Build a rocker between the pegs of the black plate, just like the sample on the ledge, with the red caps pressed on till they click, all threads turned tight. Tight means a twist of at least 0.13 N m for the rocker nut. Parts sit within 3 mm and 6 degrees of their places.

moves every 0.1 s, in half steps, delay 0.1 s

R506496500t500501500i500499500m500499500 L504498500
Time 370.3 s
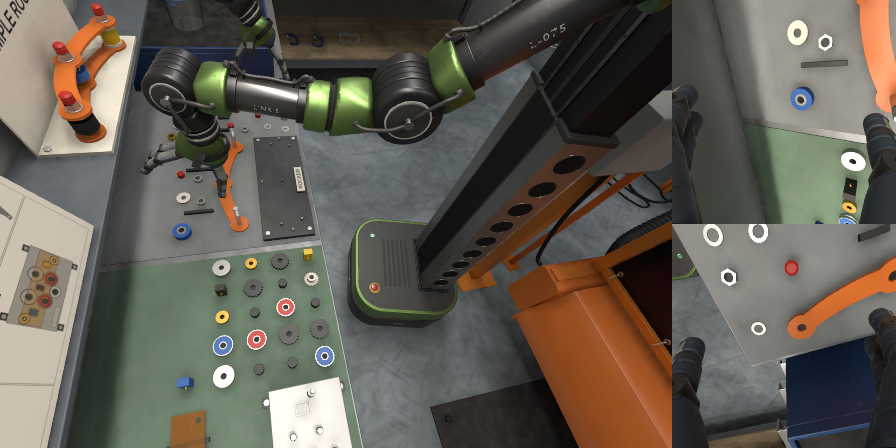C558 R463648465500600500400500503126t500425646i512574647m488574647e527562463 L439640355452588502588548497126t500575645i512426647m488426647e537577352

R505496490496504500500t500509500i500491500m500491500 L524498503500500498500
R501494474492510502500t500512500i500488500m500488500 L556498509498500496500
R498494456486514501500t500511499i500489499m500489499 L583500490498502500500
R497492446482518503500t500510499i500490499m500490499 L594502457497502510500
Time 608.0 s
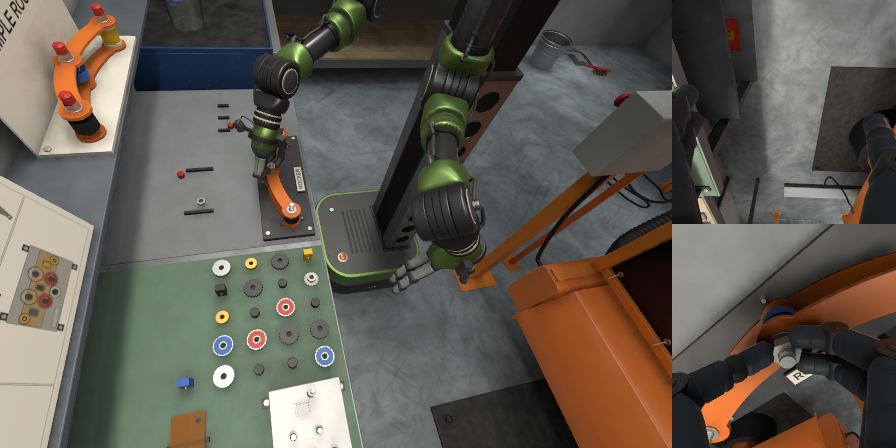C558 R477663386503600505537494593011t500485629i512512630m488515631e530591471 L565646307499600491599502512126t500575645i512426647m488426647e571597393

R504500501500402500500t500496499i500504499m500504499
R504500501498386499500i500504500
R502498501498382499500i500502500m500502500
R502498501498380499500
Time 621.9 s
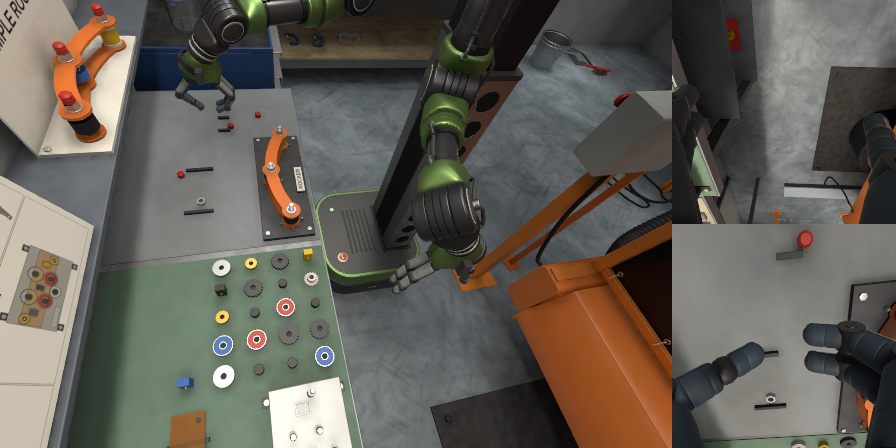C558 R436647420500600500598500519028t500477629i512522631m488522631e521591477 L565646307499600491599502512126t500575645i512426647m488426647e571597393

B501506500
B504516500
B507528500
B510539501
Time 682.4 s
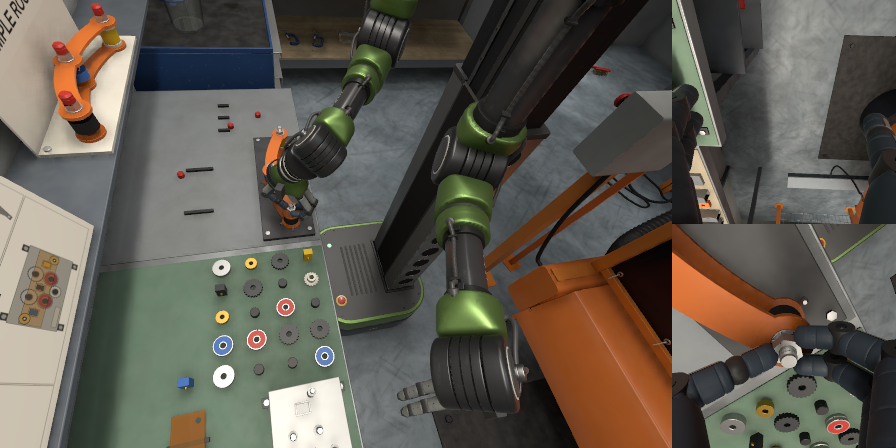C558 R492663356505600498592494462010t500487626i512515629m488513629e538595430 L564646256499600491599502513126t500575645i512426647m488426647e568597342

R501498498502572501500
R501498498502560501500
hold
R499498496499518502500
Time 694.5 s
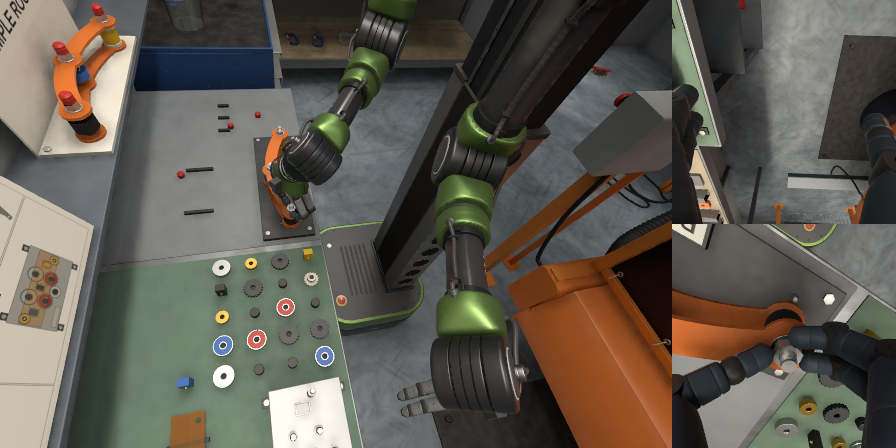C558 R492663356504600496573495431014t500483627i512512629m488518631e536594425 L564646256499600491599502513126t500575645i512426647m488426647e568597342

R499498496500412500500
R499498498498406501500t500499503i500502502m500497500
R498498499498432501500t500497503m500494499
R499500502499472502500
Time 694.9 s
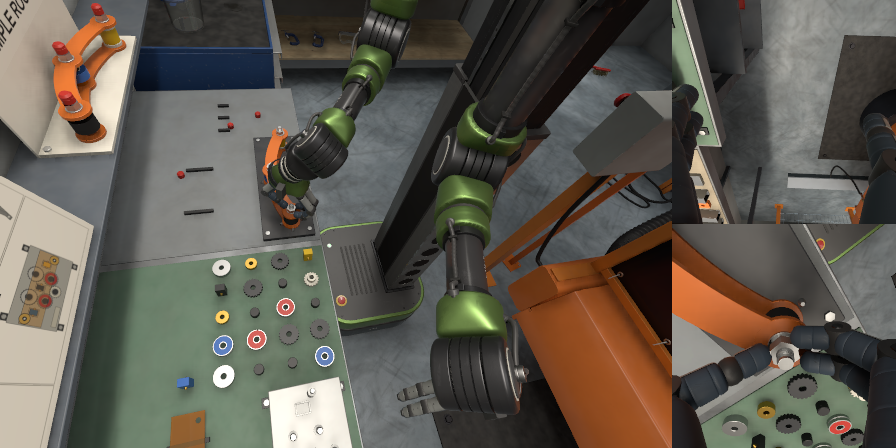C558 R492663356506600499596494473017t500482627i512513629m488518631e539596431 L564646256499600491599502513126t500575645i512426647m488426647e568597342

R501502502500500500500t500497501m500495499
R501502502500512500500t500501500i500499499m500499499
R501502502500528500500t500507496i500494497m500495497
R501502504500550500500t500513493i500490495m500491495
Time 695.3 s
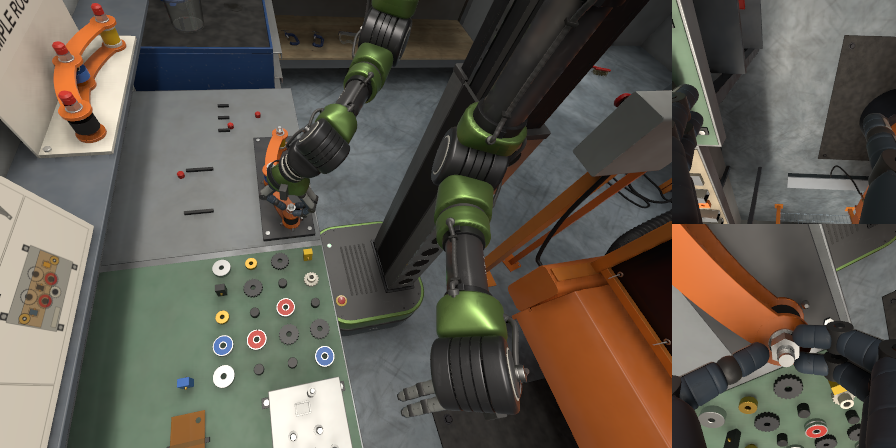C558 R492663355505600499599495484017t500481629i512515630m488514631e539596432 L564646256499600491599502513126t500575645i512426647m488426647e568597342

R499500504500564500500t500513492i500489494m500490494
R499498504500568500500i500490495m500489494
R499498502499568502500t500511494m500488494
R499498502499568502500
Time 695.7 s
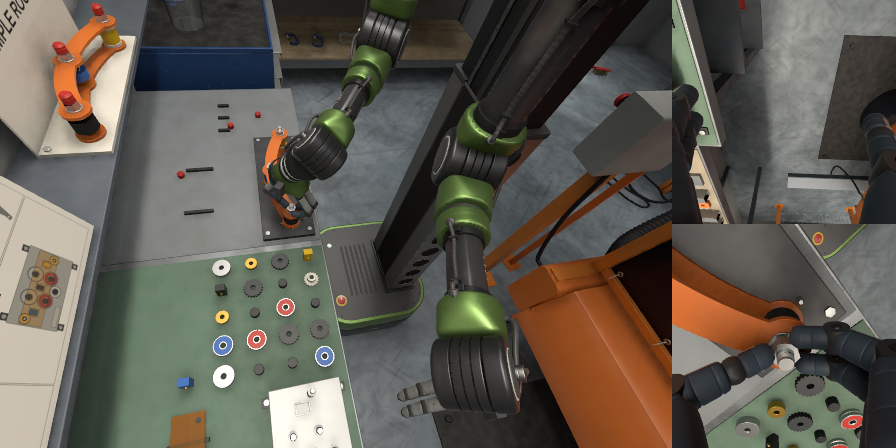C558 R492663356505600497587494452012t500485626i512512629m488515630e538595428 L564646256499600491599502513126t500575645i512426647m488426647e568597342

R498498499499550502500i500491496m500486493
R496498499502528501500
Rt500511494i500494497m500484491
hold
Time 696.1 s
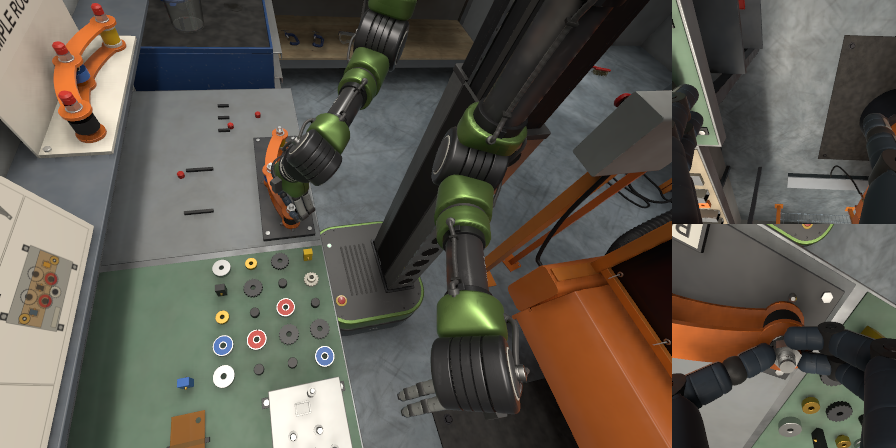C558 R493663356503600496569494428010t500486626i512509628m488516631e536594424 L564646256499600491599502513126t500575645i512426647m488426647e568597342

hold
R499500502500500500500
hold
hold
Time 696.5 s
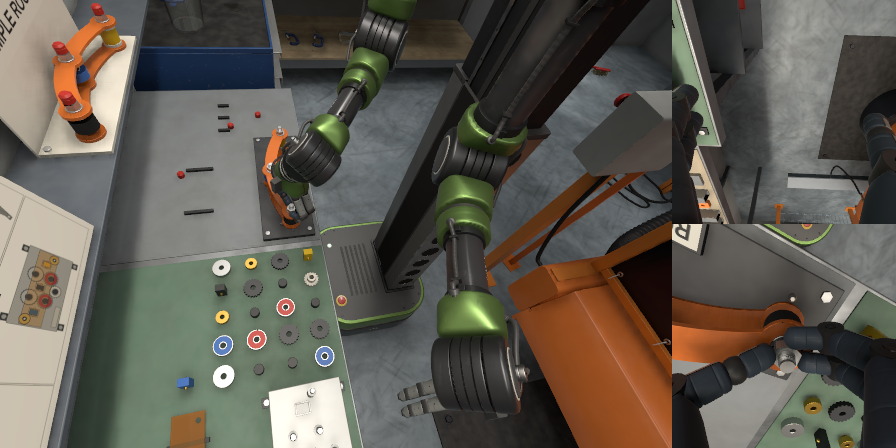C558 R493663356504600496568495427010t500486626i512509628m488516631e536594424 L564646256499600491599502513126t500575645i512426647m488426647e568597342

hold
R501500502500500500500t500511495i500495498m500483490
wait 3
R501500502500500500500
hold
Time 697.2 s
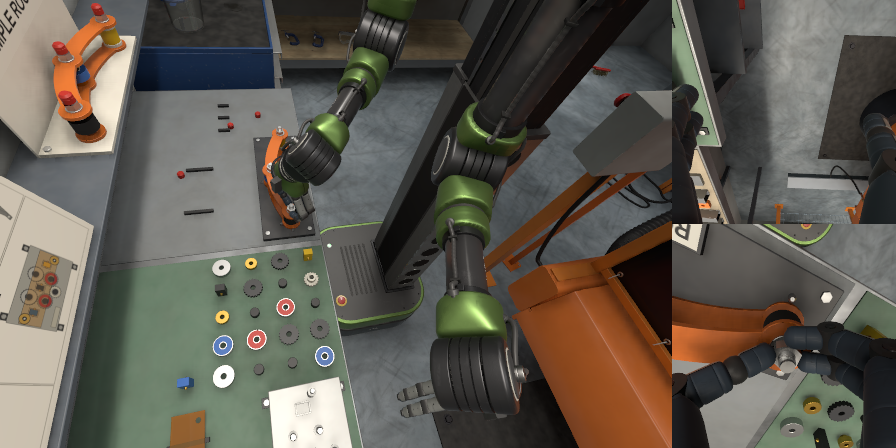C558 R493663356504600496568494427010t500486627i512509629m488516631e536594425 L564646256499600491599502513126t500575645i512426647m488426647e568597342

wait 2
R498498499500496500500t500509495m500484490
R496498499502492501500t500504498i500498499m500492496
R496498499501486502500t500499500i500501500m500501500
R497498497501480502500t500498500i500502500m500502500
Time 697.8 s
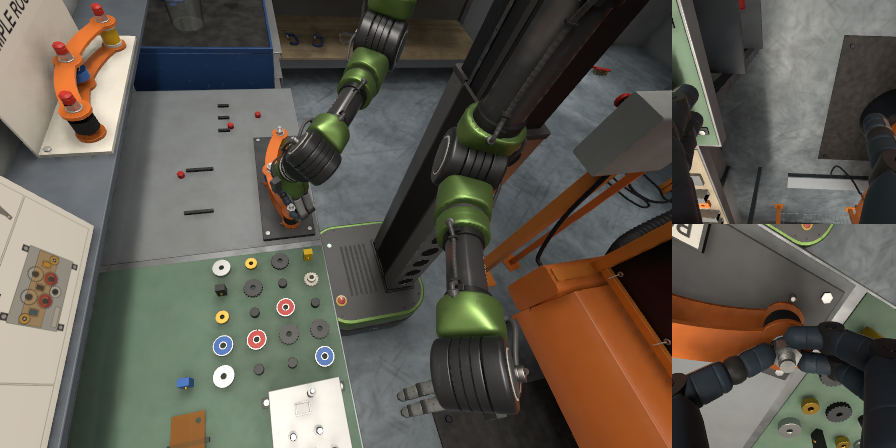C558 R493663356504600496570494429011t500485627i512510629m488516631e536594425 L564646256499600491599502513126t500575645i512426647m488426647e568597342

R497500497500454500500t500497500i500502500m500503500
R497500497500426500500t500500499i500500499m500501500
R499500498498406499500t500500499
R499498498499408502500t500497502i500501501m500495499
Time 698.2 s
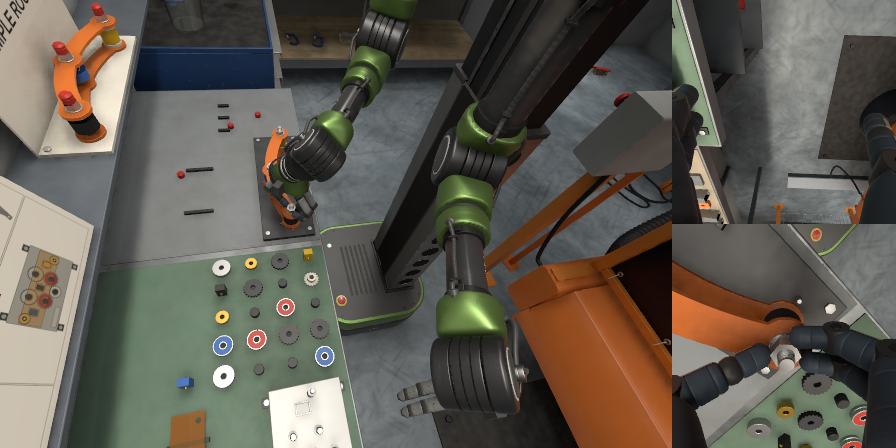C558 R492663356505600498589495455016t500483627i512512629m488518631e537595427 L564646256499600491599502513126t500575645i512426647m488426647e568597342

R498498499499440502500i500501502m500494500
R499498502499478502500i500501501
R499500502498504499500t500501500i500499500m500499499
R501502502500516500500t500507496i500494497m500495496
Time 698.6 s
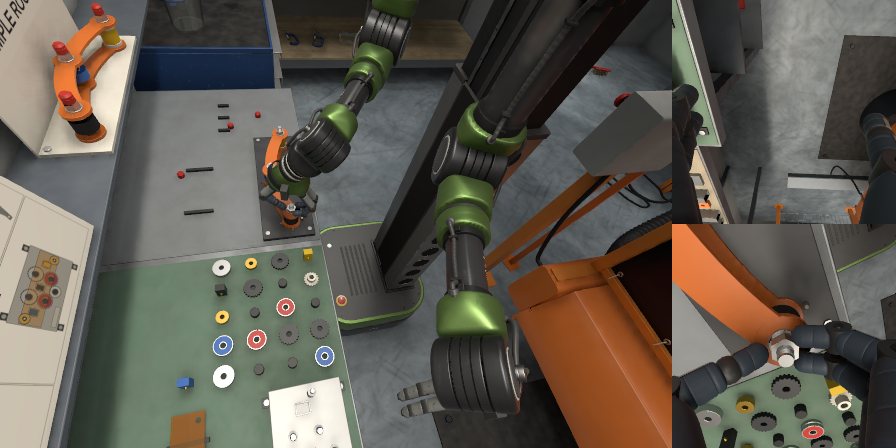C558 R492663355505600499599495486017t500480629i512514630m488514631e540596433 L564646256499600491599502513126t500575645i512426647m488426647e568597342

R501502504500534500500t500513493i500490495m500491494
R499500504500554500500t500512493i500489495m500490494
R499500504500566500500t500511494i500489495m500489494
R499498502500568500500t500511494m500488494
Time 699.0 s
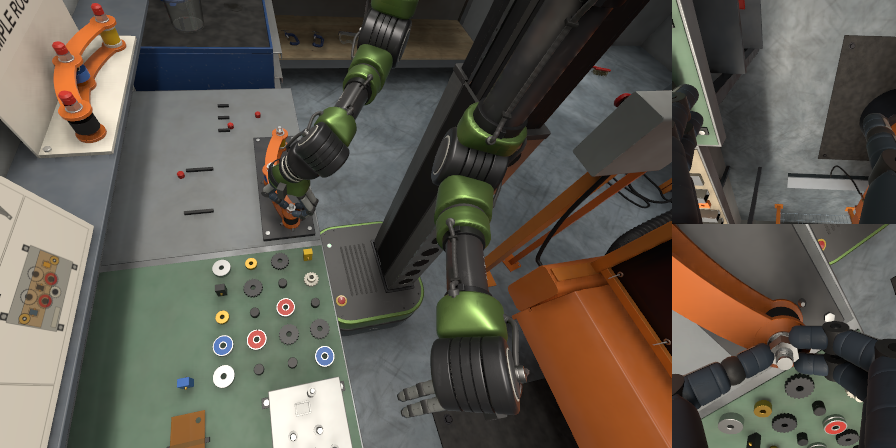C558 R492663356505600498595495468012t500484626i512512629m488514630e539595430 L564646256499600491599502513126t500575645i512426647m488426647e568597342

R498498501499568502500
R498498501499564502500m500486493
R498498499501546502500m500485492
R496498499502524501500
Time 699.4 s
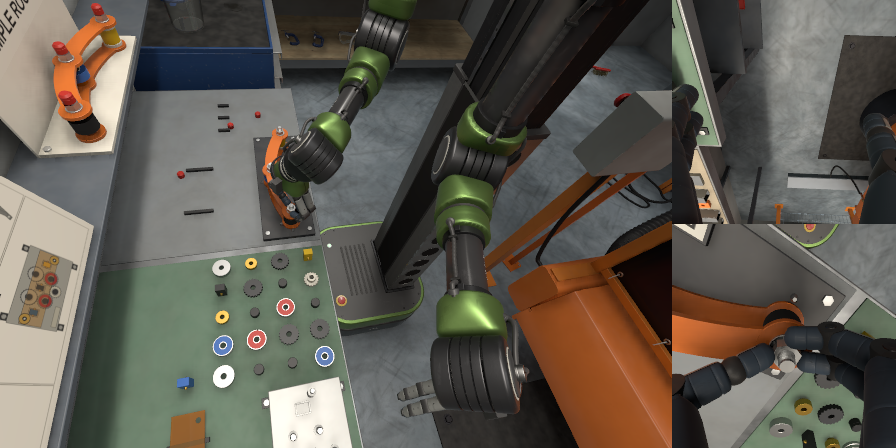C558 R493663356504600496572494430010t500485626i512508629m488516631e537594425 L564646256499600491599502513126t500575645i512426647m488426647e568597342

Rt500511495i500494497m500483491
hold
hold
R499500502500500500500
hold
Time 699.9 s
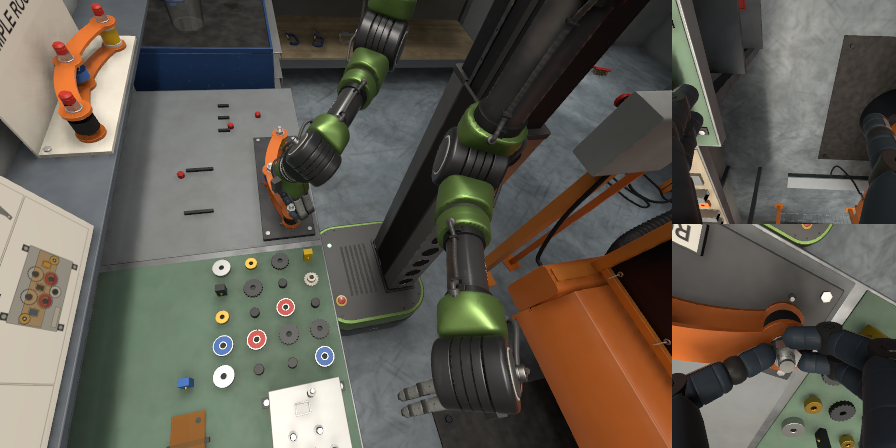C558 R493663356504600496567495426009t500486627i512508629m488516632e536594424 L564646256499600491599502513126t500575645i512426647m488426647e568597342

Rm500482489
hold
R499500502500500500500
hold
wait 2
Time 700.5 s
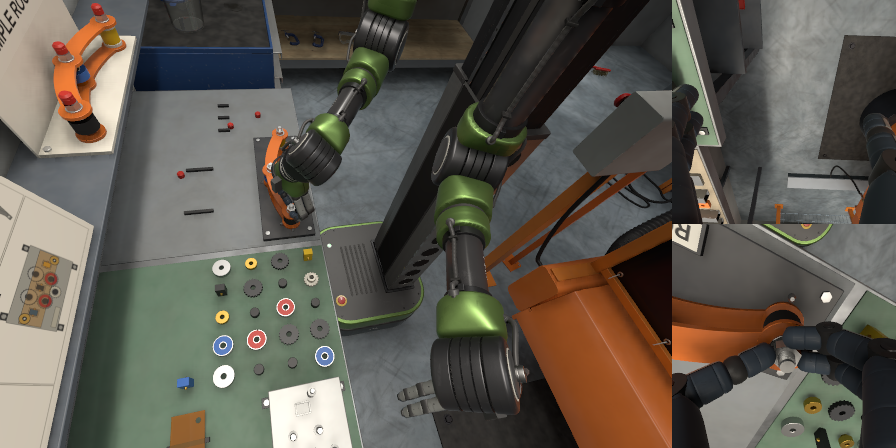C558 R493663356504600496567494426009t500486627i512508629m488516632e536594424 L564646256499600491599502513126t500575645i512426647m488426647e568597342

R498500499500496500500t500508496i500496498m500486493
R496500499500490500500t500502499i500499499m500496498
R494500498500486500500t500499500i500501500m500501500
R496494499502486501500
R497470510502500501500t500498500i500501500m500502500
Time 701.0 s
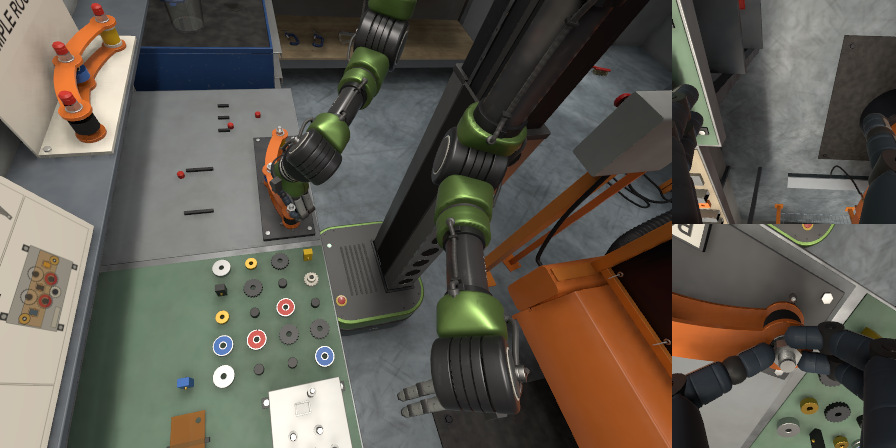C558 R493663356504600496570494429011t500485627i512509630m488516632e536594425 L564646256499600491599502513126t500575645i512426647m488426647e568597342

R494446525499516502500t500497500i500502499m500503500
R483446564499520502500t500495500i500509499m500505499
R470462600502516501500t500497501i500509500m500503499
R463476625502512501500t500498502i500507501m500501499
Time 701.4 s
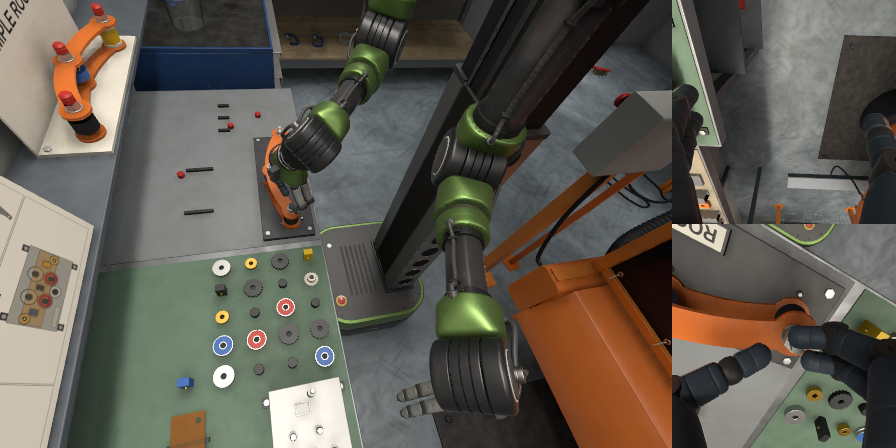C558 R491656360503600496568495427018t500481627i512513629m488520632e537595429 L564647256499600491599502513126t500575645i512426647m488426647e568597342

R459482630502510501500t500499502
R459486630501510502500t500499501
R458490627503508503500i500501501
R458498627504508501500
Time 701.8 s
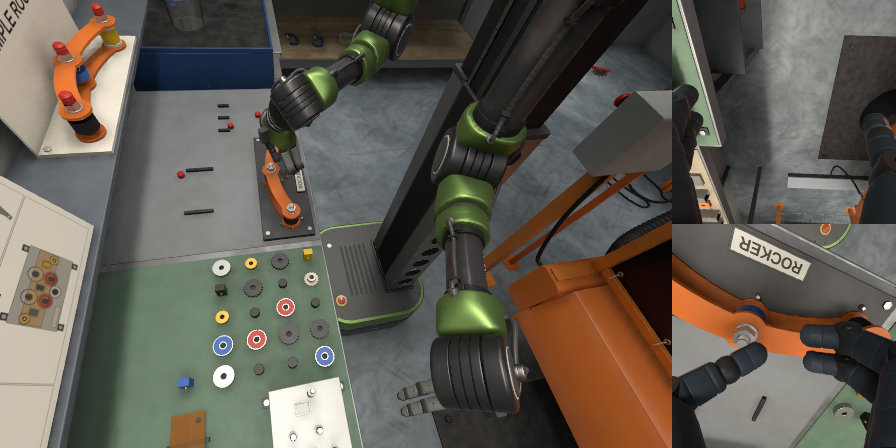C558 R484653380503600496563495423024t500479629i512520630m488521631e542597442 L564646256499600491599502513126t500575645i512426647m488426647e568597342

R458504627504508501500
R458512627503510503500
R460518628503510503500
R460526626503510503500
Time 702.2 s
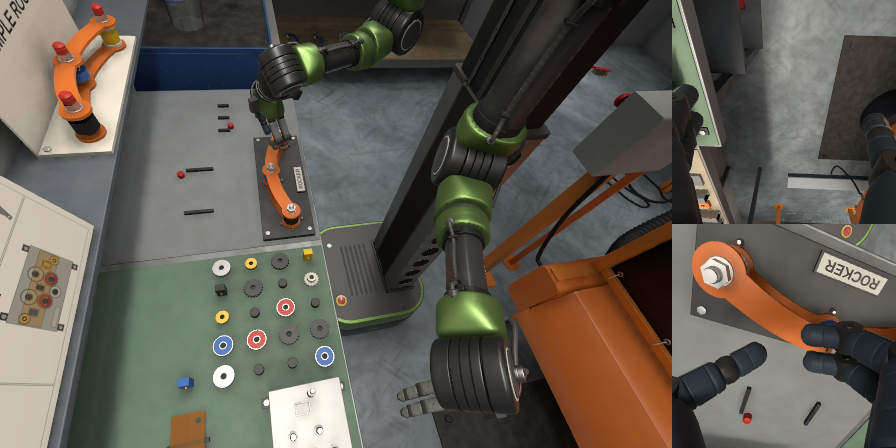C558 R475653406502600497558497419025t500479629i512520631m488521631e549597450 L564646256499600491599502513126t500575645i512426647m488426647e568597342

R459530623503510503500
R459538623503508503500
R460542622503508503500
R460544620503508503500
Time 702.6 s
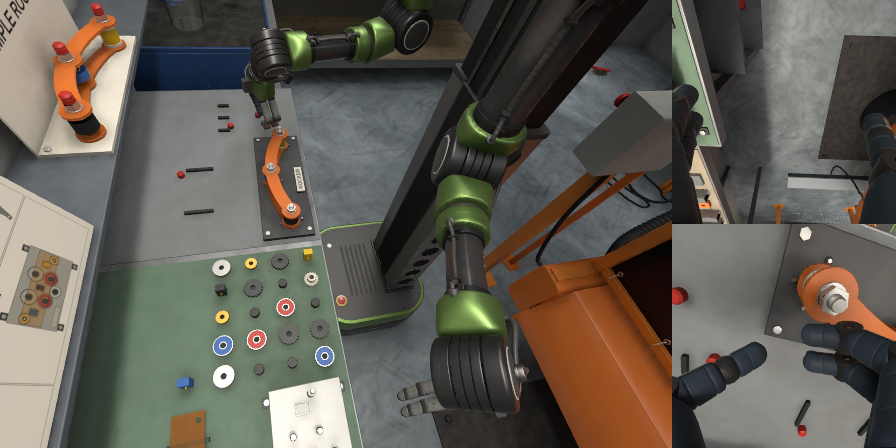C558 R468658428501600498553498415025t500479629i512520631m488521631e555597451 L564646256499600491599502513126t500575645i512426647m488426647e568597342

R461544616503510503500
R466538600
R472530579501506502500
R484518547
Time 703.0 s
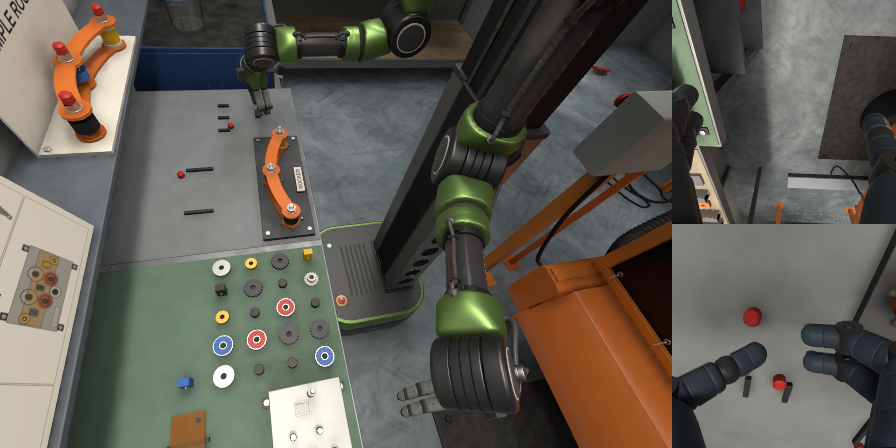C558 R461666449500600499548499413025t500479629i512520631m488521631e553597448 L564646256499600491599502513126t500575645i512426647m488426647e568597342

hold
R500502506
R501500502502500501500
hold
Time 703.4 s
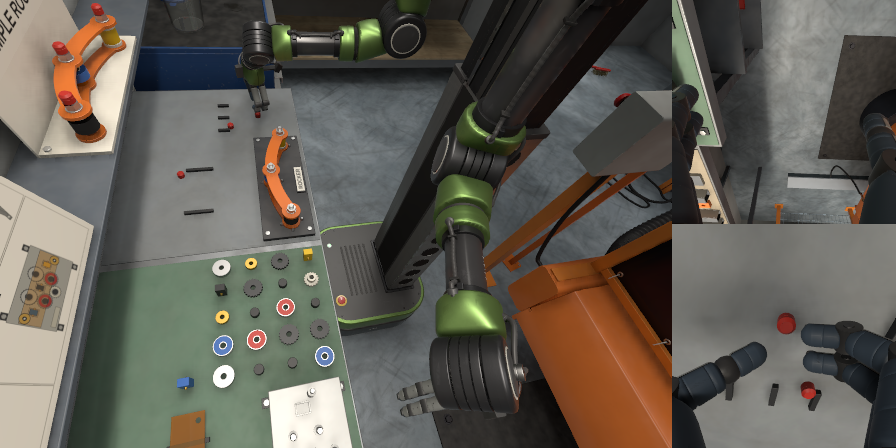C558 R458668455500600499547499412025t500479629i512520631m488521631e552597447 L564646256499600491599502513126t500575645i512426647m488426647e568597342

R502502501
R502522501
R502544499502502501500
R502554499
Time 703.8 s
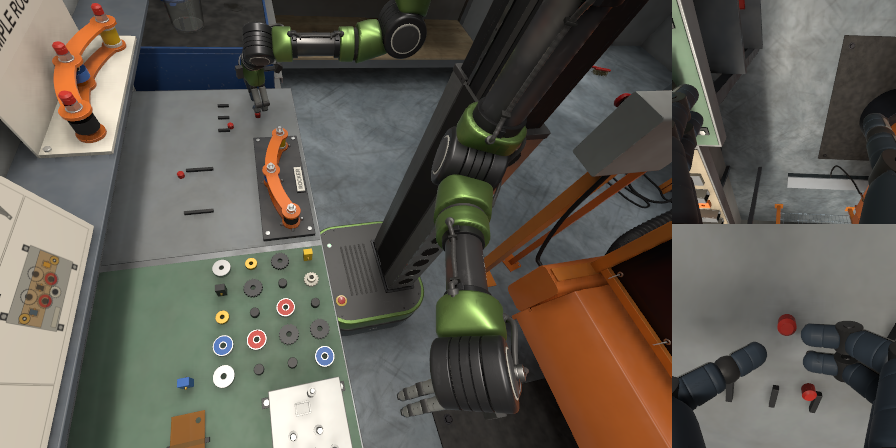C558 R459669455500600500547500412025t500479629i512520631m488521631e551597447 L564646256499600491599502513126t500575645i512426647m488426647e568597342

R502548499t500504501i500496500m500495500
R502530501i500495500
Rt500505500i500495500m500495500
Rt500506500i500495500m500495500
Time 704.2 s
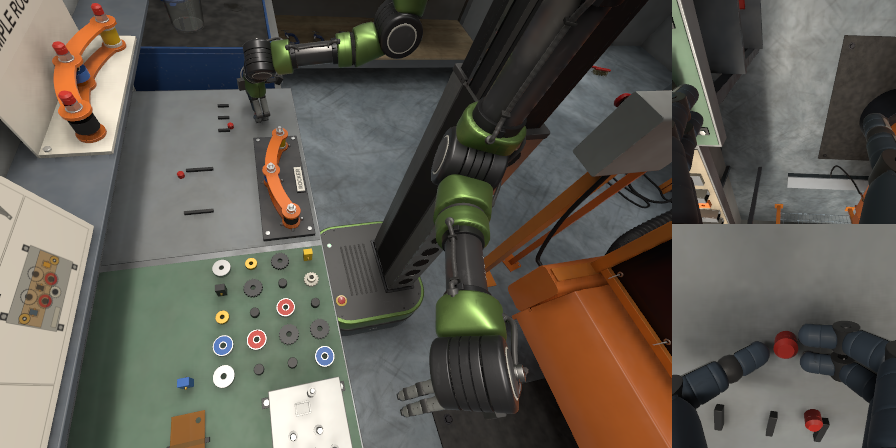C558 R459678455500600501546501411019t500482630i512518631m488518631e549597447 L564646256499600491599502513126t500575645i512426647m488426647e568597342

R502500501t500506500i500495500m500495500
Rt500505500i500495500m500495500
Rt500500499i500500499m500494500
Rt500504497i500497498m500498498
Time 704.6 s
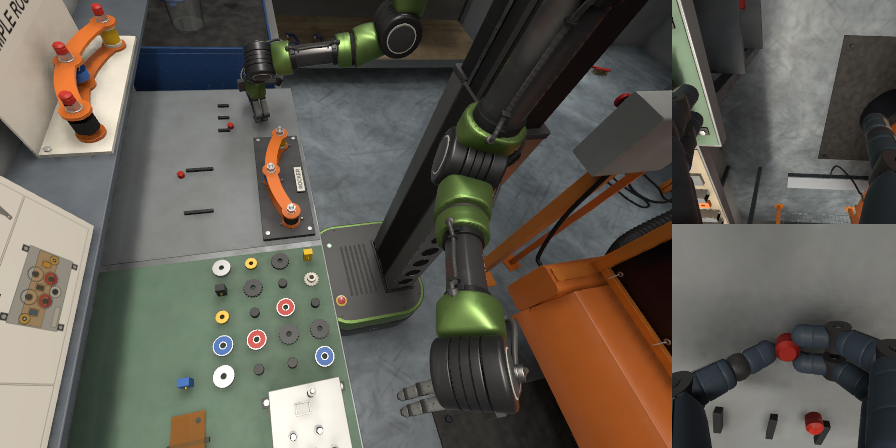C558 R459678455500600501546501411010t500486631i512514631m488513631e549597447 L564646256499600491599502513126t500575645i512426647m488426647e568597342

R501498502t500508495i500494497m500496497
R501490502
R504480501498498499500i500494497m500496497
R507474496m500495497
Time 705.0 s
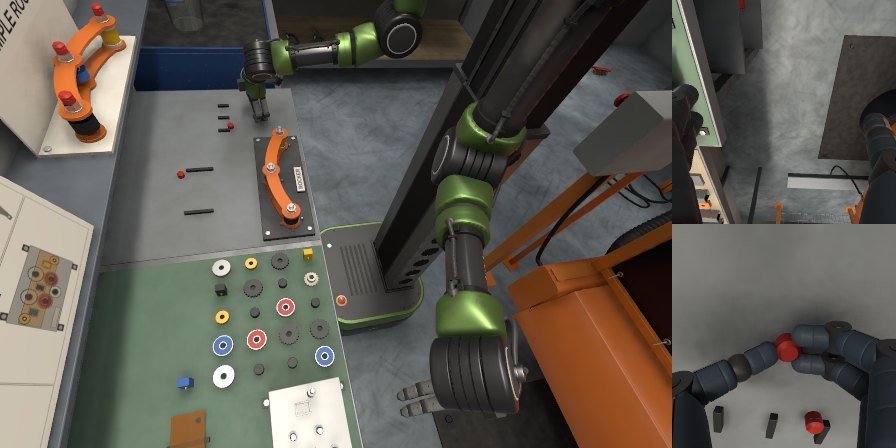C558 R459678455500600501546501411008t500488629i512514631m488512631e549597447 L564646256499600491599502513126t500575645i512426647m488426647e568597342

R511472491
R518470476496502499500
R527466460
R536458442495504496500
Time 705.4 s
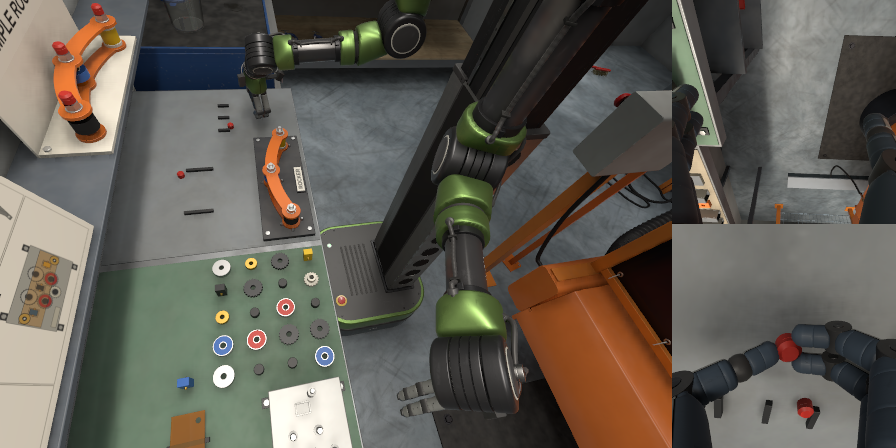C558 R460673453500600499547499412008t500488629i512514631m488512631e552597447 L564646256499600491599502513126t500575645i512426647m488426647e568597342

R546450428493506496500i500493496
R554446418491508495500t500506497i500492496m500494496
R555446414491508495500t500507496i500491495m500493496
R557450415491506495500t500508496
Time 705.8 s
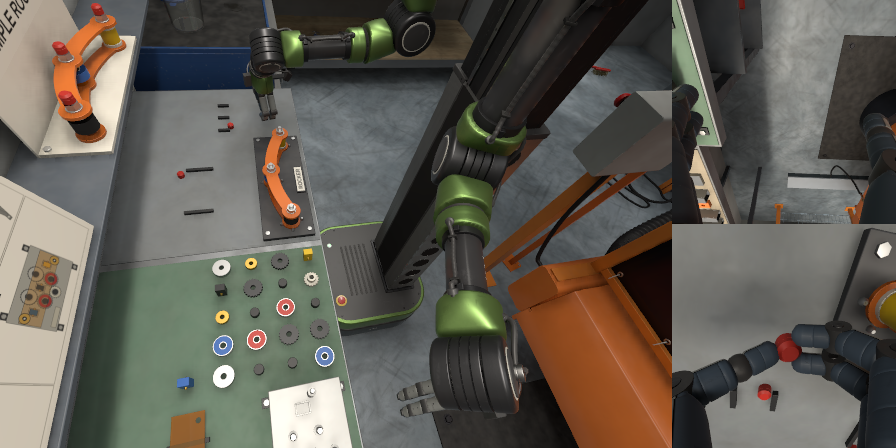C558 R466666443502600497544496410008t500488629i512514631m488512631e557596450 L564646256499600491599502513126t500575645i512426647m488426647e568597342

R554454418491506495500m500493496
R546472428493506496500t500507497
R538488442
R523498465
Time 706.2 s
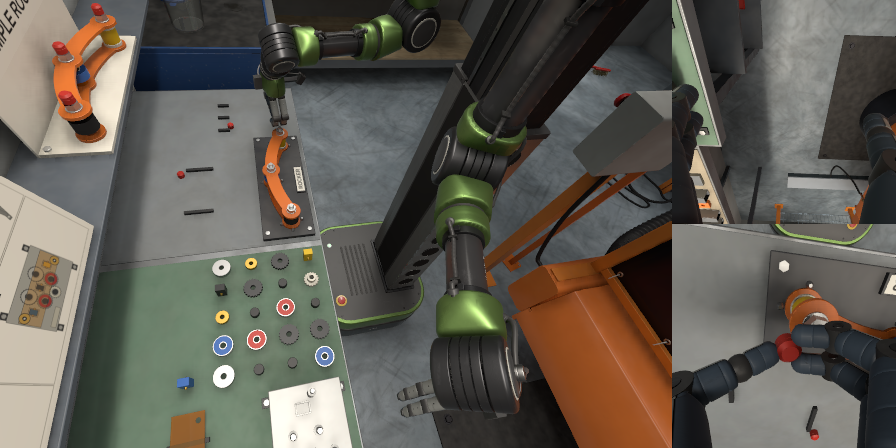C558 R476657427503600492540491409007t500489628i512514631m488512631e559596454 L564646256499600491599502513126t500575645i512426647m488426647e568597342

hold
Rt500504499i500493496m500495497
R502500501498500499500
R501500502498500499500
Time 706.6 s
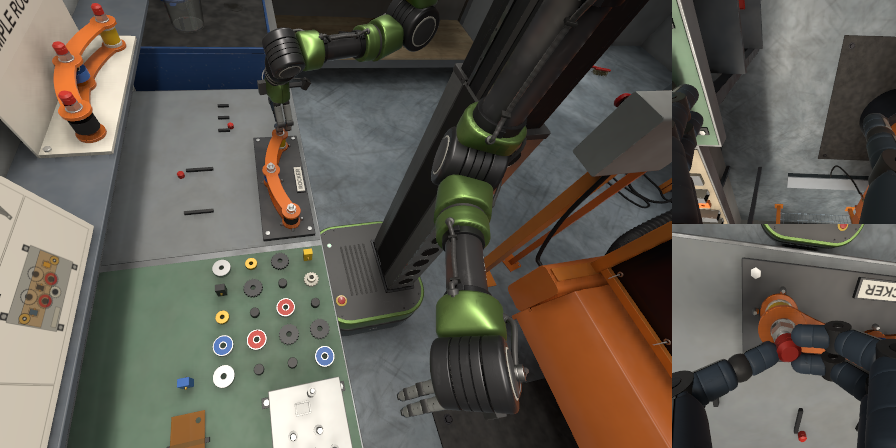C558 R480656421504599491539490409008t500488629i512514631m488512631e558596454 L564646256499600491599502513126t500575645i512426647m488426647e568597342

hold
hold
R500502500502500494500
R496506499503500488500
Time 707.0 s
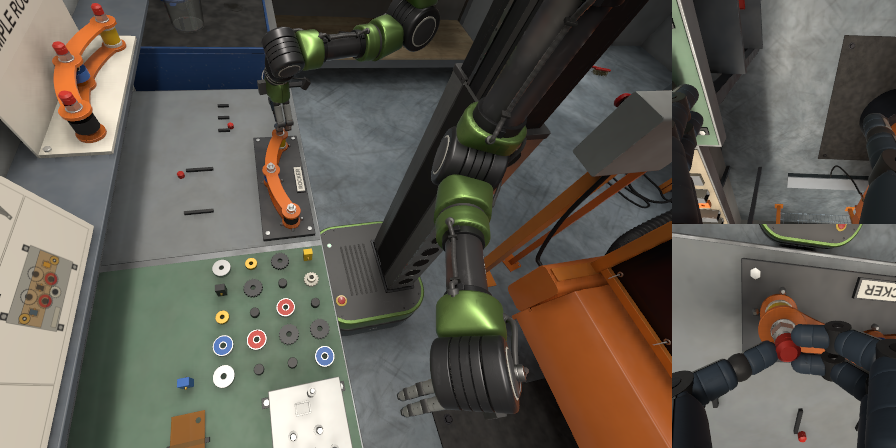C558 R480656421504599490539489409008t500488629i512514631m488512631e559596454 L564646256499600491599502513126t500575645i512426647m488426647e568597342

R496510501
R498512501500500494500
R501512502
R501512502496500499500
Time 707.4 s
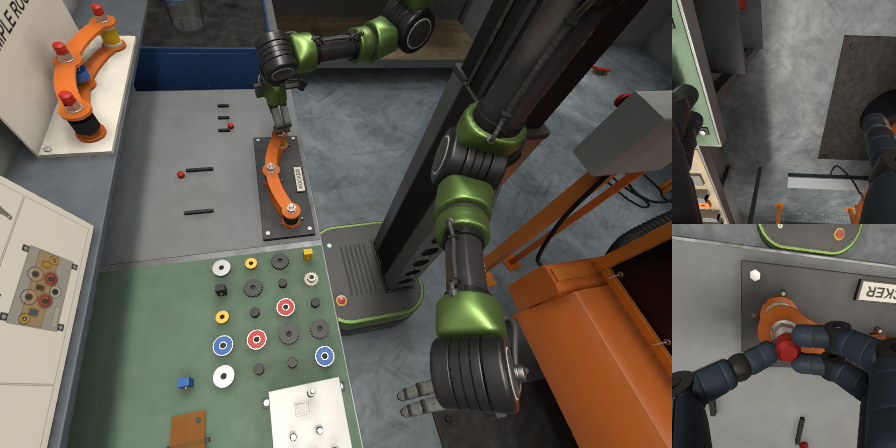C558 R479658421510599491539488408008t500488629i512514631m488512631e556596452 L564646256499600491599502513126t500575645i512426647m488426647e568597342

R501512502496500499500
R501514502494500498500t500506497
R501518502494500498500i500492496m500494497
R501520502494502498500t500507496i500491495
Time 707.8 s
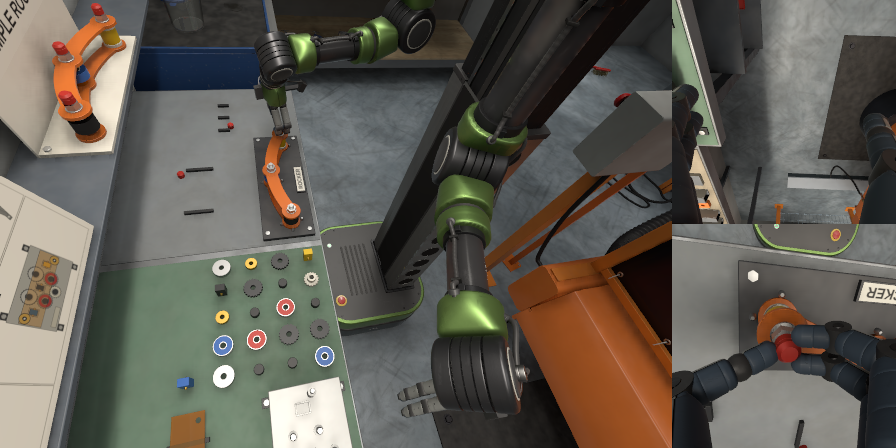C558 R479660421511599489539486409008t500488629i512514631m488512630e556596452 L564646256499600491599502513126t500575645i512426647m488426647e568597342

R501518502t500507497i500490495m500493497
R501514502t500508495i500491497
R501508502501500498500m500494498
R501500502t500506497i500493498m500495498
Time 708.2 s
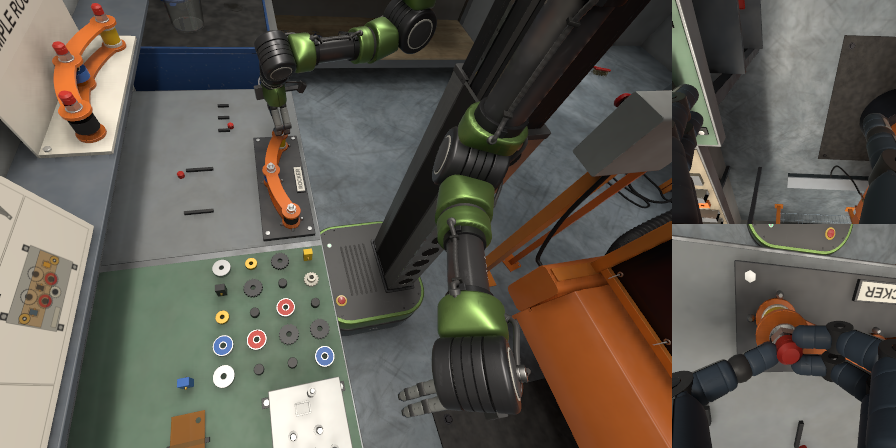C558 R479660421511598486538483409008t500489628i512514629m488512629e556596452 L564647256499600491599502513126t500575645i512426647m488426647e568597342

R501498502t500502499i500497499m500498499
Rt500499501i500500499m500500499
Rt500497500i500502499m500502499
Rt500496500i500503499m500503499
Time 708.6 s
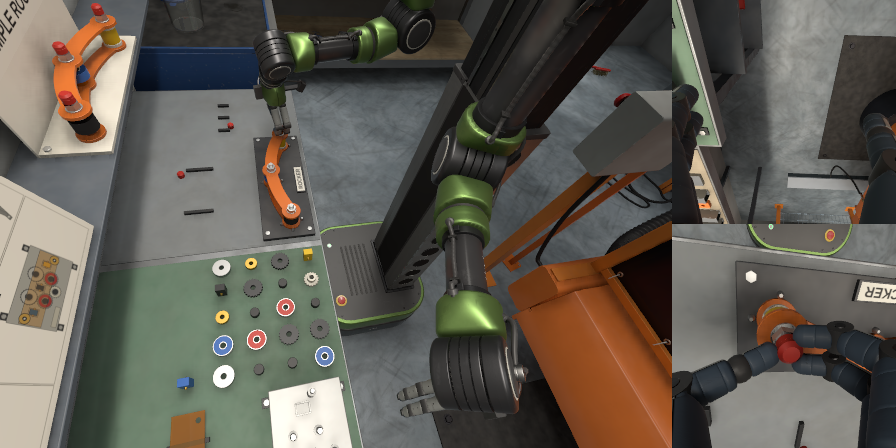C558 R479660421512598486538483409008t500488627i512515630m488512630e556596452 L564646256499600491599502513126t500575645i512426647m488426647e568597342

Rt500496500i500504500m500504500
Rt500494501i500505500m500506501
Ri500503501
R500496500t500496501i500501501m500503501
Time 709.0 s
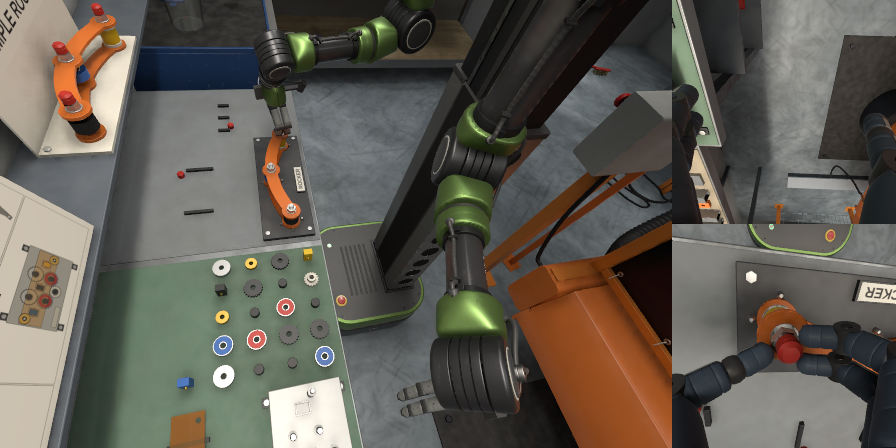C558 R479660421512598487538483409018t500483628i512519630m488517629e556596452 L564646256499600491599502513126t500575645i512426647m488426647e568597342

R495478496500498500500
R482462490502494501500m500501501
R451472475503486503500
R422496460505478506500
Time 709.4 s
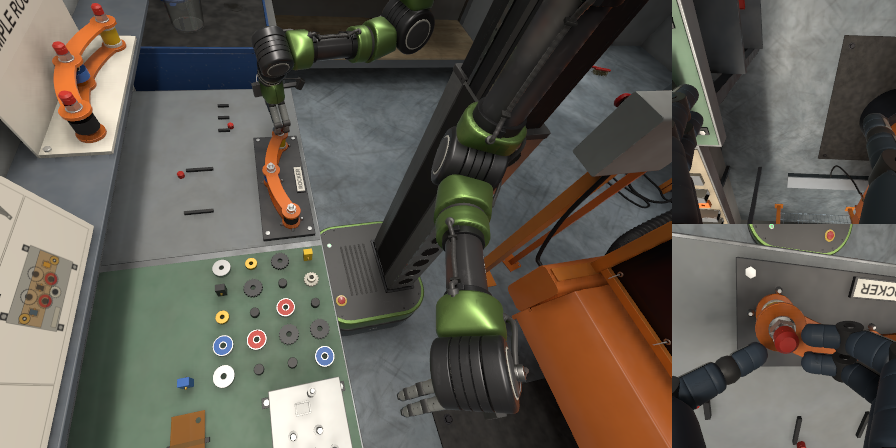C558 R479658420512598487538483409024t500479629i512521631m488520630e555597451 L564646256499600491599502513126t500575645i512426647m488426647e568597342

R404514451505472506500
R398520449505472506500
R397522446504472507500
R399522447503472509500
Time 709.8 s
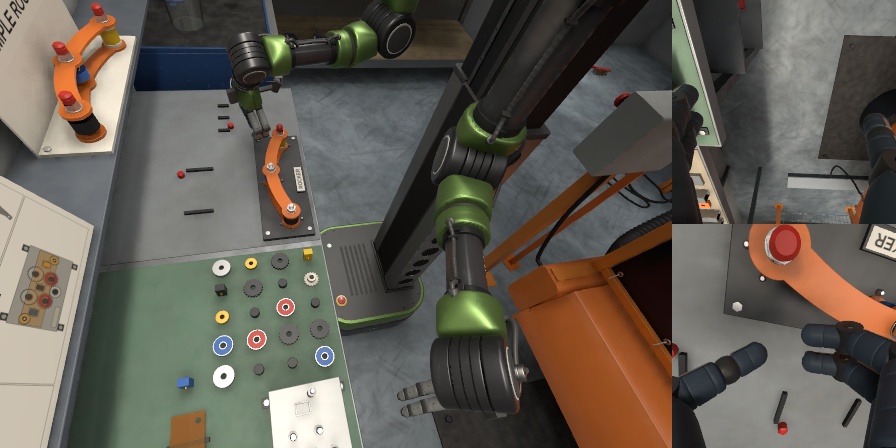C558 R465657413511599491551487415024t500479629i512521631m488520631e541597444 L564646256499600491599502513126t500575645i512426647m488426647e568597342

R399520447503470509500
R400520449503470509500
R398520449503472509500
R398522449503472509500
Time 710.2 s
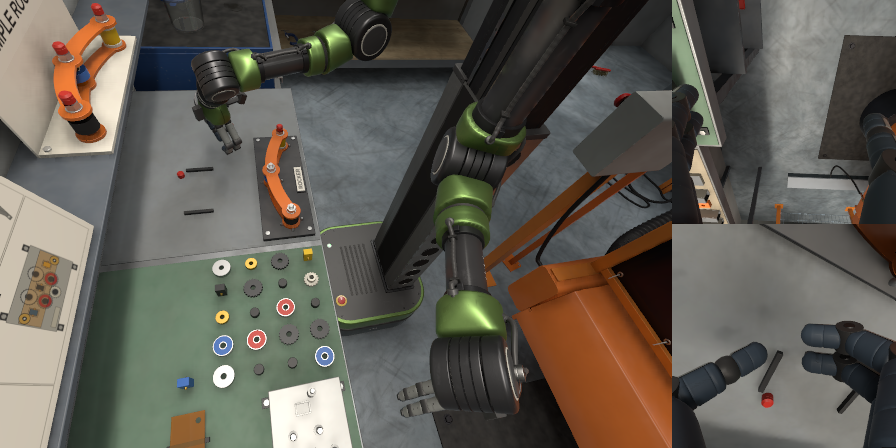C558 R446661403508600496566491425024t500479629i512520631m488520631e525594435 L564646256499600491599502513126t500575645i512426647m488426647e568597342

R400522449502472509500
R406520451502472509500
R420516460502476509500
R438512469500482508500
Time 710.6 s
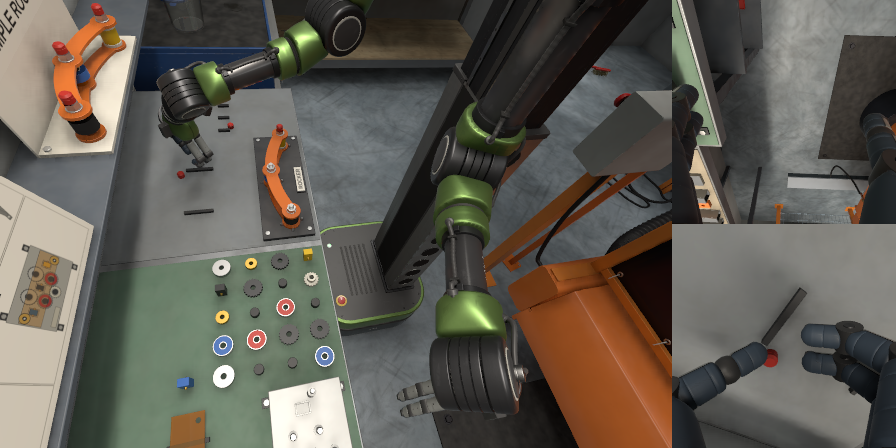C558 R427666394504600499579496438024t500479629i512520631m488520631e509587425 L564646256499600491599502513126t500575645i512426647m488426647e568597342

R463506483
R485502494499496504500
hold
hold
